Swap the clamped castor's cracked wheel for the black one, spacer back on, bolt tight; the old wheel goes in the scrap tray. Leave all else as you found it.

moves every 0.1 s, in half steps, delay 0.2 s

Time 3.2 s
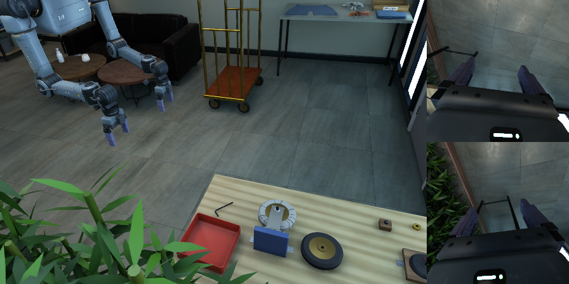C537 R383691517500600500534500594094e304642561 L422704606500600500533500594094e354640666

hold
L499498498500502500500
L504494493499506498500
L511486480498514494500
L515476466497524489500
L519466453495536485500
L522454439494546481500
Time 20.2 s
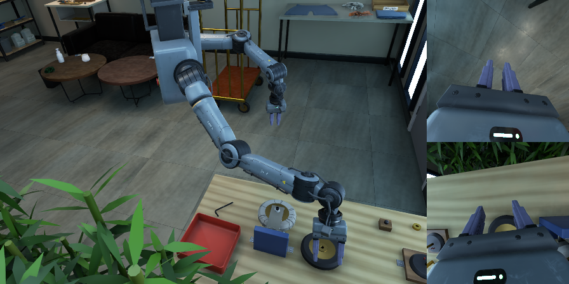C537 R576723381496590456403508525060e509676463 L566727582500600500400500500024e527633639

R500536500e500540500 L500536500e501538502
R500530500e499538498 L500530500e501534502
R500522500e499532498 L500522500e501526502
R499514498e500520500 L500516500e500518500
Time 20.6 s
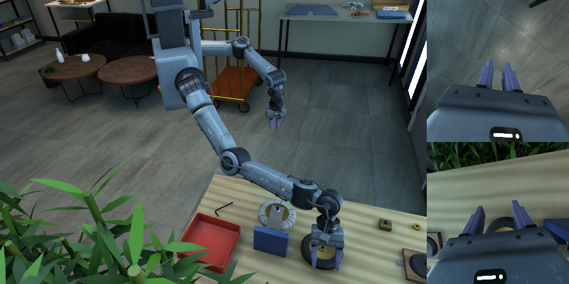C537 R576731381496590456403508525060e509685463 L566735581500600500400500500024e527641639

R500508500
hold
hold
hold
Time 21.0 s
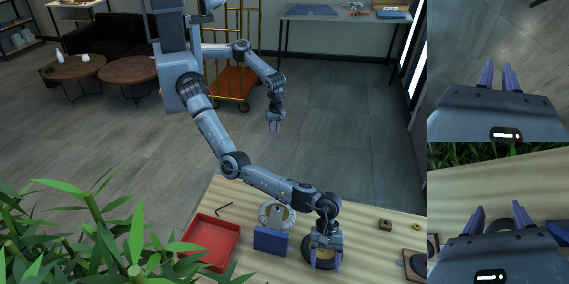C537 R576733381496590456403508525060e509690463 L566738581500600500400500500024e527645639

hold
R500514500
R500530500
R499546502 L500502500
R497558505
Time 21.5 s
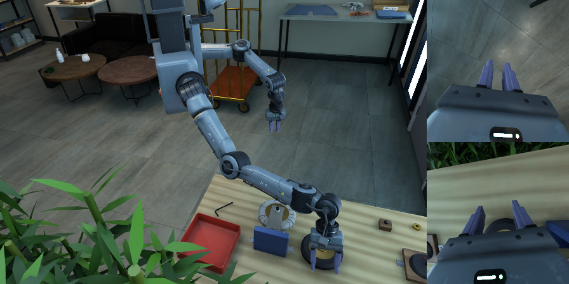C537 R576736381496590456403508525060e509690463 L566738581500600500400500500024e527645639

R501558510
R503546518
R507526525502500499500
R510508533506500498500
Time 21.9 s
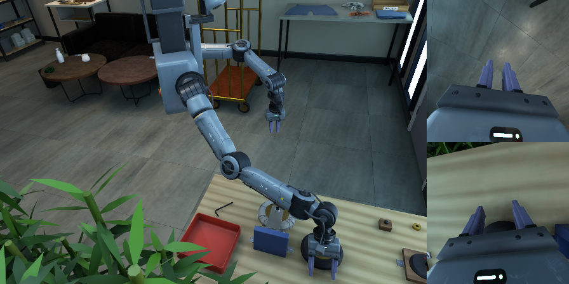C537 R576747382496590456403508525060e509691464 L566738581500600500400500500024e527645639

R513498544513500496500
R515498558522500496500
R522502579529500493500
R526502588533500490500
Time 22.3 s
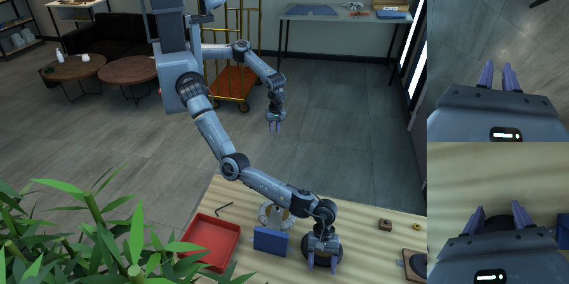C537 R578748389498592462404508525060e509695467 L566738581500600500400500500024e527645639

R528504592534500490500
R528506592534500490500
R526504593529500491500
R526502594521500494500
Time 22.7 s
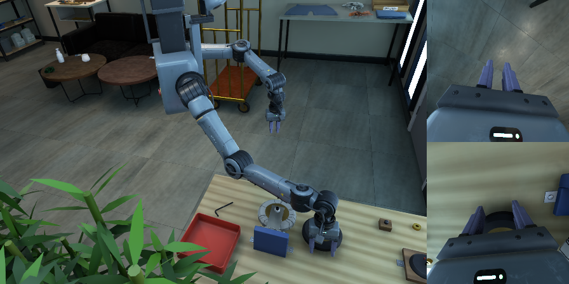C537 R583748405504598482404509527060e513699474 L566738581500600500400500500024e527645639

R526502593512500498500
R526498586
R525498582
R525500582
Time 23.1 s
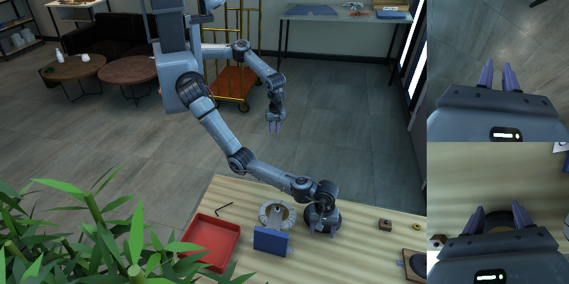C537 R589748427508600497404508528060e517705485 L566738581500600500400500500024e527645639

R522500581
R522498573
R518500559
R515502550
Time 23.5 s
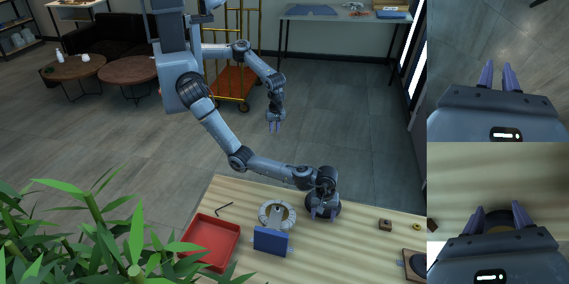C537 R594747443508600496405509529060e517710495 L566738581500600500400500500024e527645639

R510502534
R507502525
R504498507
R503494495501500498500
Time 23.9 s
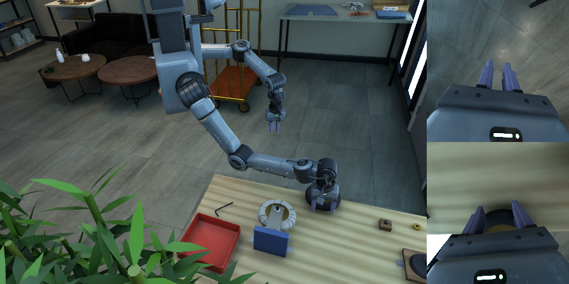C537 R596747452508600497405508529060e517712499 L566738581500600500400500500024e527645639

R506480486497500490500
R513466481494498487500
R525460494492494486500
R538458516492488486500
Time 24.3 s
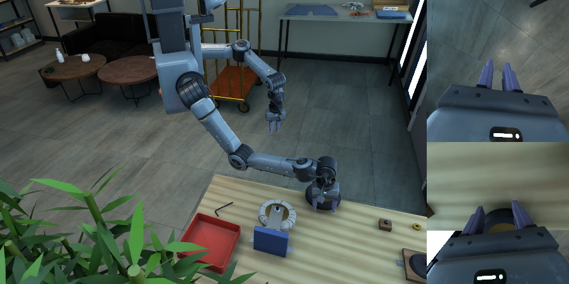C537 R598744451512599495405513528060e517712500 L566738582500600500400500500024e527646639

R546470549495482489500
R551484574496478495500
R553490586498476499500
R552492591498474501500
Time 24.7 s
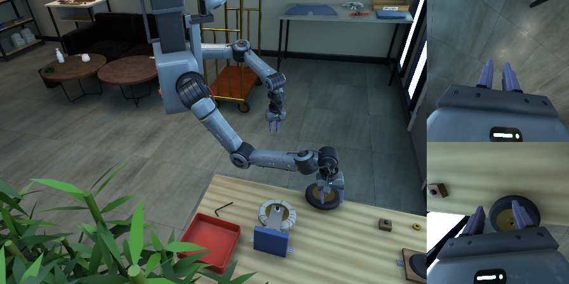C537 R606737458521597492404522517060e519711502 L566738581500600500400500500024e527645639

R551492593498472501500
R547492594498472501500
R546492597498472501500
R544490599498472501500
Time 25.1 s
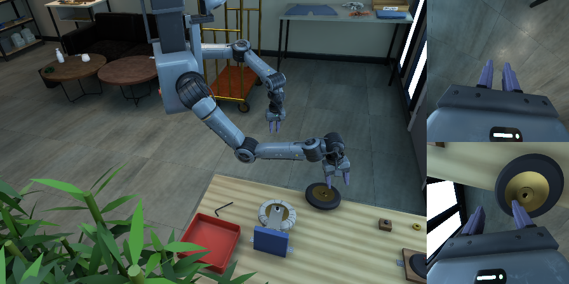C537 R618735478523597495403522497060e524709508 L566738581500600500400500500024e527645639

R540488599498472501500
R534488592500472500500
R519492557500482500500
R506498519
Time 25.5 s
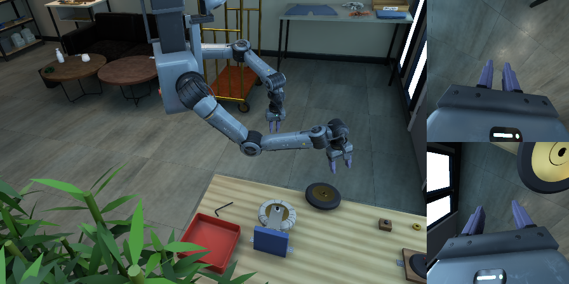C537 R627732499523597498405521476060e530705515 L566738581500600500400500500024e527645639

R500500500e510490499
Re516484497
hold
Re513484494
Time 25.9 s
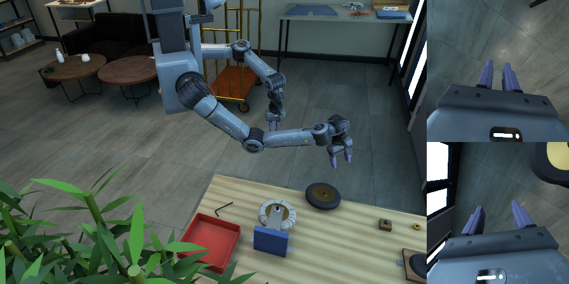C537 R628732504523597499407521471060e532703517 L566738581500600500400500500024e527646639

Re518478490
Re518476490
Re517476489
Re519474486
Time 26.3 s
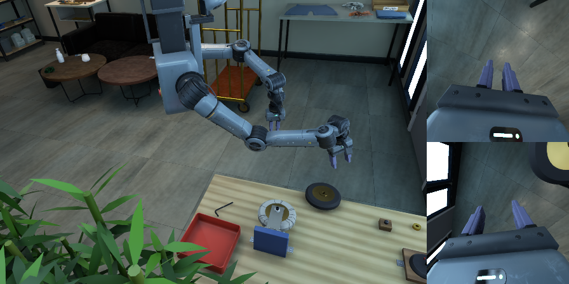C537 R629732504523597499407521471060e535700516 L566738581500600500400500500024e527646639

Re518474482
Re516472478
R500500500501500502534e516470476
R509496531501490502500
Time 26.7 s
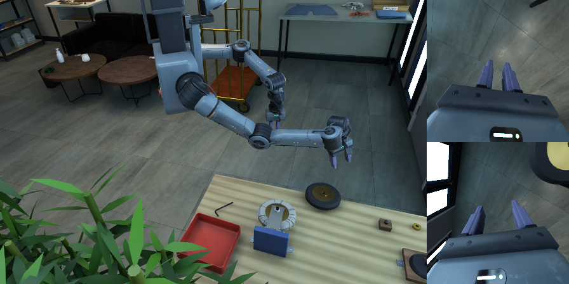C537 R629732504523597499407522471060e539694513 L566738581500600500400500500024e527646639

R522488573498478501500
R526484601498472501500
R525482603498470501500
R522482600498470501500
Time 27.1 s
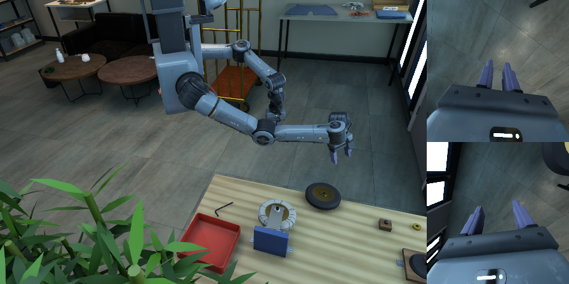C537 R632730514522597500410521461070e543689512 L566738581500600500400500500024e527646639

R516480604499470502500
R513478605499470502500
R511476605500470500500
R505476607500468500500
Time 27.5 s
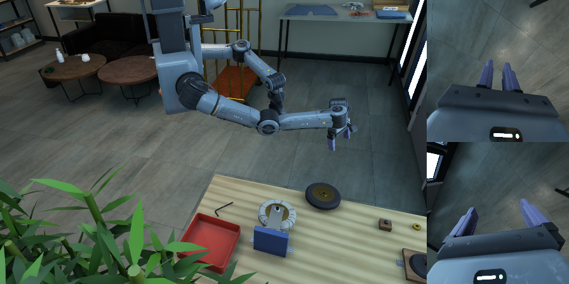C537 R636726537520598504421519441094e547682520 L566738581500600500400500500024e527646639

R500474606498468501500
R498474605498470501500
R496472604498470501500
R491472603498470501500e503464551
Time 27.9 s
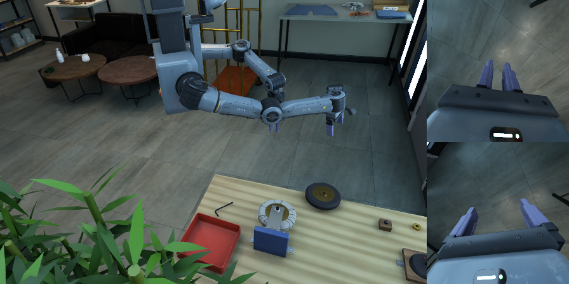C537 R637720560518598507437517424094e551673530 L566738581500600500400500500024e527646639

R487470602498470501500
R480470602498470501500
R480468600498470501500
R479470592500472500500
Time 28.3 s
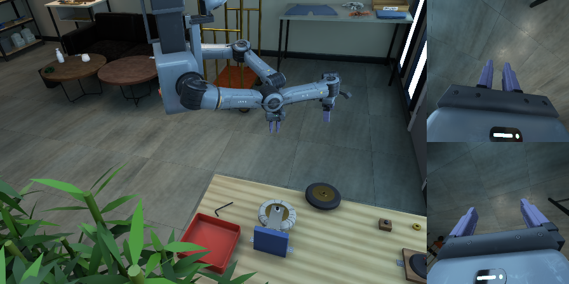C537 R635715580516598509454516413094e552664541 L566738581500600500400500500024e527646639

R480474581500476500500
R484484553498484501500
R494492521
hold
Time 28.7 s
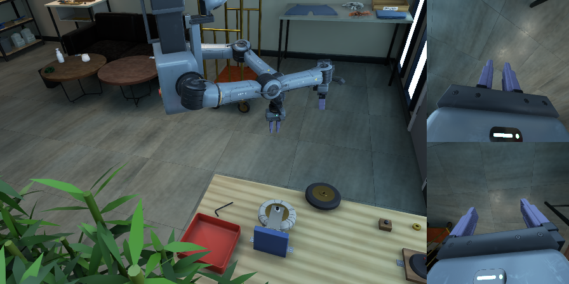C537 R630708602513598511475514404094e550655552 L566738581500600500400500500024e527646639

hold
hold
hold
hold
R500498500
